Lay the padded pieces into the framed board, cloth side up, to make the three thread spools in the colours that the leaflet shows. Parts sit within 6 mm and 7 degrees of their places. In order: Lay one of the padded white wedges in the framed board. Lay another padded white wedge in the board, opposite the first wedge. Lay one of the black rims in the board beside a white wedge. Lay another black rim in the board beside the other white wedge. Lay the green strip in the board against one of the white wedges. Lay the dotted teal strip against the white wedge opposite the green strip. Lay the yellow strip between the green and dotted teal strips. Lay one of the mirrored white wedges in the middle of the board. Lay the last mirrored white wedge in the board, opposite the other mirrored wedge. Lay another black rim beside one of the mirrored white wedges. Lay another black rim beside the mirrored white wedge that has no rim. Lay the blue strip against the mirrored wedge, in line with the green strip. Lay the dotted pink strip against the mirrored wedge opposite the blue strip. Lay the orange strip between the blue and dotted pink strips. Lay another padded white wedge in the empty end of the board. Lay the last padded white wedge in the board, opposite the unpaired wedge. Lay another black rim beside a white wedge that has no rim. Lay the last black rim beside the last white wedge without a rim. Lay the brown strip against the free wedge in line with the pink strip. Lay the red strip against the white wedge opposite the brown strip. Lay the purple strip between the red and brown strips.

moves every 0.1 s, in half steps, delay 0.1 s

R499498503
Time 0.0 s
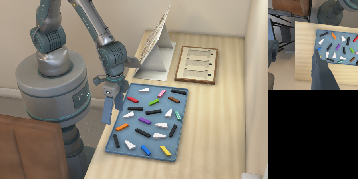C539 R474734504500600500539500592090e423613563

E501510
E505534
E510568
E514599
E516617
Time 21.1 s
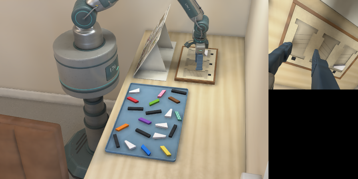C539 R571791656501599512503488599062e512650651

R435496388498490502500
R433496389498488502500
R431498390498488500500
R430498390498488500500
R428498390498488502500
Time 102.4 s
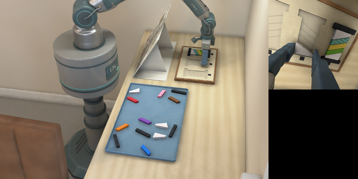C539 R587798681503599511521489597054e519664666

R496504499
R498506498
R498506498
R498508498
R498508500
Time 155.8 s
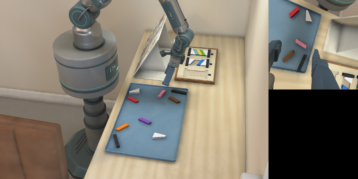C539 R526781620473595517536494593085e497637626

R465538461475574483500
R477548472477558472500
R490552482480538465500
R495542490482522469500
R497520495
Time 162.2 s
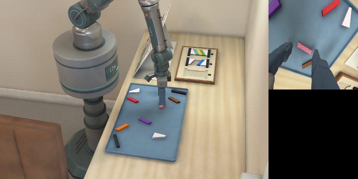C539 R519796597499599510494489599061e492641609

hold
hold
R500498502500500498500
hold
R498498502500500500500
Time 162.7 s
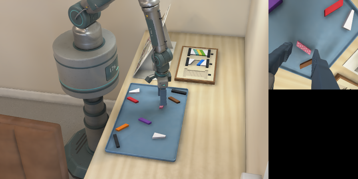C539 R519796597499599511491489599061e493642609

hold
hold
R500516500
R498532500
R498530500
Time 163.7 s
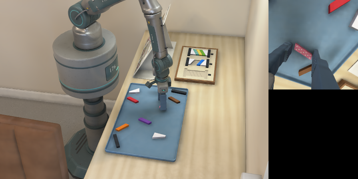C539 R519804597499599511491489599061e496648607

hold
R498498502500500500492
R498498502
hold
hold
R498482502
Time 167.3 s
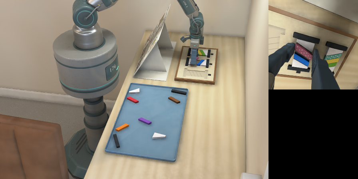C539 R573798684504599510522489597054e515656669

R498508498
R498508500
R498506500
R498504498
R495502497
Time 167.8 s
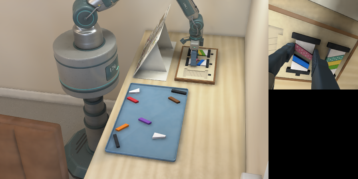C539 R573801684504599510522489597055e515658669

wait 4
R498498498
R497498497
hold
R497498497
hold
hold
R498496498
hold
hold
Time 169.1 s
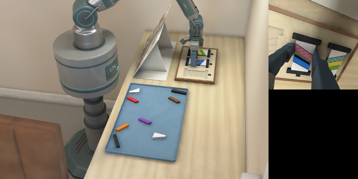C539 R572801684504599510522489597054e516658669

hold
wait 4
R498498498500500500507
hold
hold
hold
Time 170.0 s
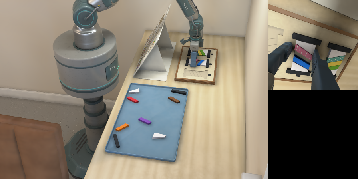C539 R572801684504599511522489597061e516658669

R496490499
R497468503
R496448501
R494456485
R489474460500502500500
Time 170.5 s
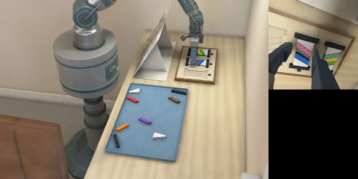C539 R572793683504599510522489597061e513652668

R481486426500504502500
R474488399500506500500
R466492385500508500500
R461494382500508500500
R456498384500506500500
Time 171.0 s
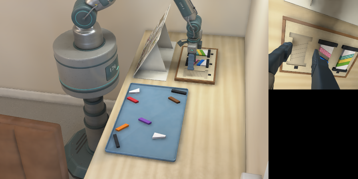C539 R565791657504599511528488595061e510646652

R452498385498506501500
R449498386498506501500
R445498389498508501500
R440498391499508503500
R436498393498506501500
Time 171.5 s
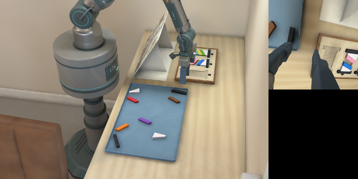C539 R551791627504599511534489593061e504643633

R432498395500506500500
R426498397500508500500
R422498401498508501500
R421498405498506501500
R416498409499506503500
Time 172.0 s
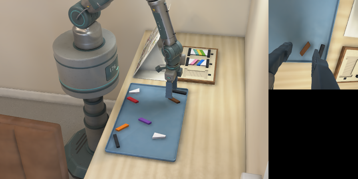C539 R531791599506599511539488591061e494640614

R412500412499508503500
R410500415498506501500
R405498418498506501500
R401498423498508501500
R400498427499508503500
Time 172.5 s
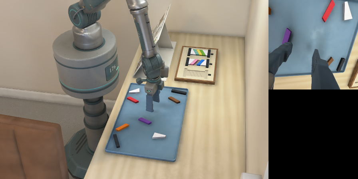C539 R506791576506599511545488588061e478638597

R397502431499506503500
R396504435498506501500
R398508442498506501500
R406512450497506504500
R429518465498506504500
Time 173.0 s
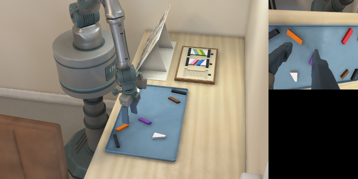C539 R479793559507599510550488586061e461640583

R456518480
R480510491
hold
hold
R499498503
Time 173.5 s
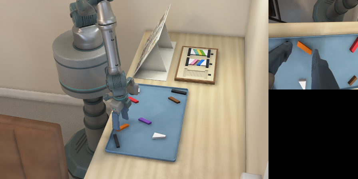C539 R474796556506599509552489585061e457642580

R498498501500500500500
hold
R499508503
R500524504
R500530504
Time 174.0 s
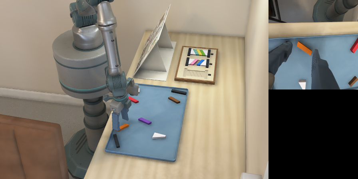C539 R473799556506599510552489585061e458644579

R499522503
R499514503
R499510503
R499506503
hold
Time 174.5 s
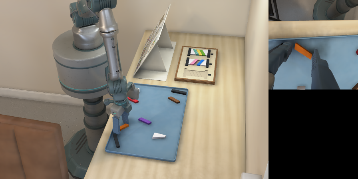C539 R474804556506599510552489585061e459648576

R499498503
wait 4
R500498504
hold
hold
R499496503500500500491
hold
hold
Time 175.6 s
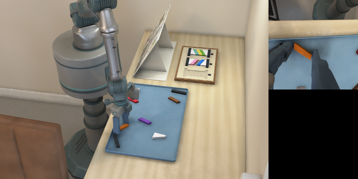C539 R474804557506599510552489585061e459648577

R499498503
hold
R499482503
R499454503
R506434513512492504500
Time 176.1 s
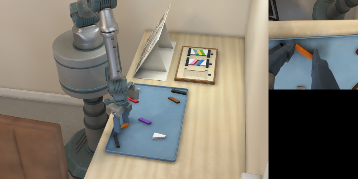C539 R474801557506599510552489585054e459644579

R513426529530478514500
R529432550539458519500
R550442571538438517500
R565458588529426508500
R572476596520422499500
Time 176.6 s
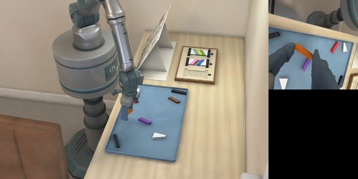C539 R483785569486593533522470593054e470640588

R574490596515424493500
R576496593513424491500
R576498592512424490500
R577498591514424490500
R577498591515426490500
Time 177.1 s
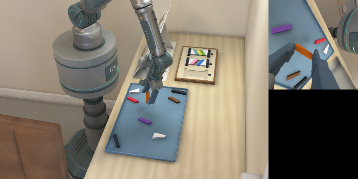C539 R503783594468591528454460579054e490640607

R576498591514426491500
R579498591514426492500
R579498591516426491500
R578500590517426493500
R577500589517426494500
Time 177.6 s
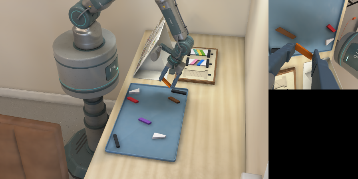C539 R525783618460590514413457524054e504644629

R579498589517426494500
R578498589518426495500
R580498588518426495500
R579498589519426496500
R578500587520426497500
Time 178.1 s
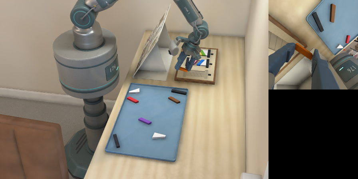C539 R547783642458591498419462455054e513651650

R580506587519426495500
R579518585518426486500
R578534583517426475500
R568550567513438463500
R549562545511454454500
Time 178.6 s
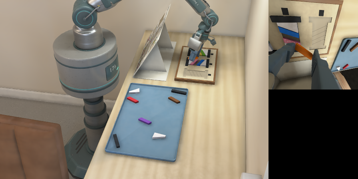C539 R569789665475596488466479408054e517659667

R527550522507474461500
R510520508504490478500
hold
hold
hold
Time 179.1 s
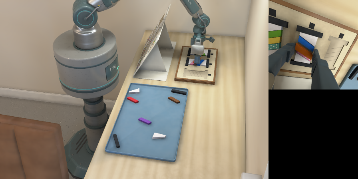C539 R574797670497599489479489403054e516658669

hold
R497498497
R495498495
R495496495
R497496497
hold
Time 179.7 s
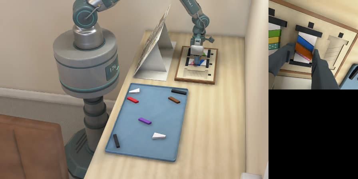C539 R574797669498599489478489403054e516658668

hold
hold
R500500500
R500506500500498498500
R500508500
R498508500
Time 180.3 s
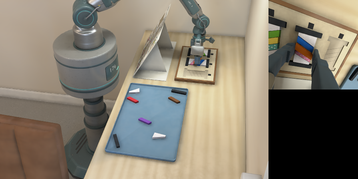C539 R574798669498599489479489403054e516659668

R498508498
R498510498
R498506498
R498506498
hold
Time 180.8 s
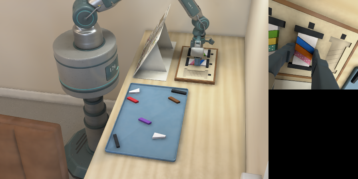C539 R574800670499599490479490403054e517660668

hold
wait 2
R498500498
R498494498
R498492498
R498492500
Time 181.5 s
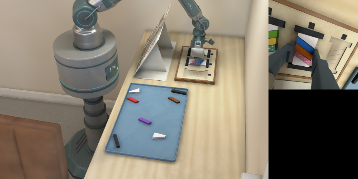C539 R575800669498599490479490403054e517660668

R496496501
R498500500
R498504498
R498504498
hold
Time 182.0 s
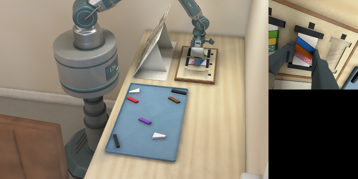C539 R575801670499599489479489403054e517660669

hold
hold
R498502500
R498504500
R498504500
hold
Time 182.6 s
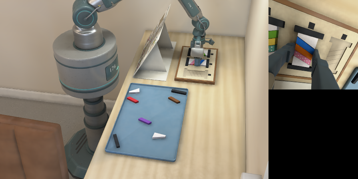C539 R575801670499599489479489403054e517661669

hold
R498498498
hold
hold
hold
R498496498
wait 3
R498498500500500500507
hold
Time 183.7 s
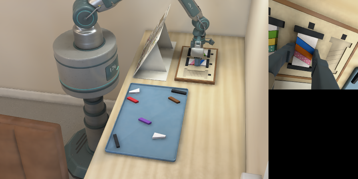C539 R575801669498599489479489403054e517661669

hold
hold
R498496498
R497478497
R494456493
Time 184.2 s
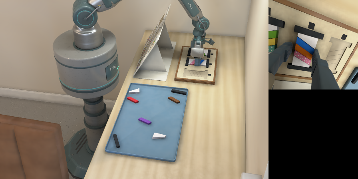C539 R575800669498599489479489403061e517660668

R488454482500504500500
R481468469500512500500
R471482443500524500500
R458486418500534500500
R447490399500538500500
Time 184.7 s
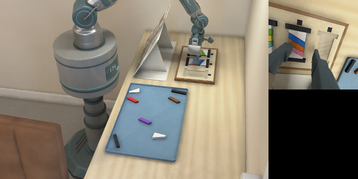C539 R569792657497599490463489408061e513651661

R443492394500538500500
R442496395498538501500
R444498394498540501500
R443498394498540501500
R444496394498538501500
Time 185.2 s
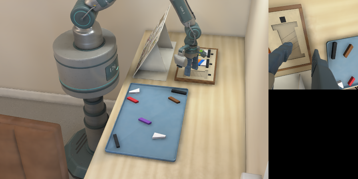C539 R554792629493599492432489427061e508645642

R446496395499538501500
R446498394499538501500
R445498394500538500500
R444498395500538500500
R444498395499540502500
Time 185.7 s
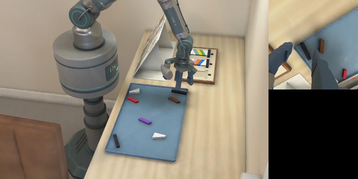C539 R539792600491599496411490456061e502644622

R445498395497540501500
R448498395497538501500
R447496397499538502500
R445498396500538500500
R446498396498538500500
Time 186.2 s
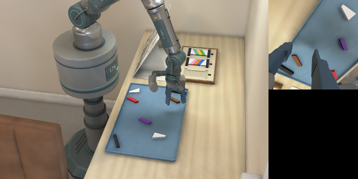C539 R525792572490599500401490491061e492646603

R445498397498538502500
R448500397498538502500
R448506399498540500500
R452510405498538500500
R462514426498530500500
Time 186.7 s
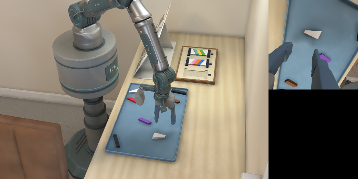C539 R510793544490599504404489527061e481652587

R476516453498520501500
R488510479498512501500
R495502493
hold
hold
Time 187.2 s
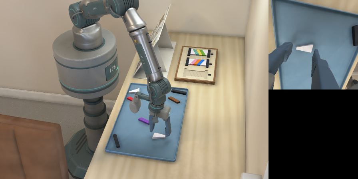C539 R507796537490599504408489537061e479656582

hold
hold
R500498504
R501496508
hold
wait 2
